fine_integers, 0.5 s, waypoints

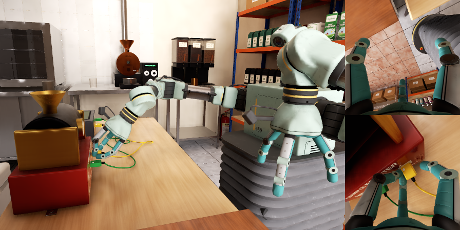R 690 -135 908, 64 -7 -76, -73 -34 -59, 27, tips 0 -7 146, 43 26 145, -6 5 146. L 332 307 986, 0 0 -100, 0 -100 0, 142, tips 0 82 147, 71 -41 147, -71 -41 147. Base. Camera 724 638 1209, -35 -91 -22, -93 36 1
69036,-13501,90769,-21677,15566,-8552,2735,0,-735,14631,4294,2561,14537,-588,493,14597,33228,30745,98606,31394,6,-31,14210,0,8201,14657,7109,-4105,14653,-7109,-4105,14653,0,0,0

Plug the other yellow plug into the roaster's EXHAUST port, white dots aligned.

68857,-13354,91252,-21669,15568,-8558,2995,0,-2634,14630,2240,1326,14620,-2292,1296,14598,33236,30728,98604,31406,5,-33,14210,0,8202,14656,7110,-4105,14652,-7109,-4105,14653,10,-4,1
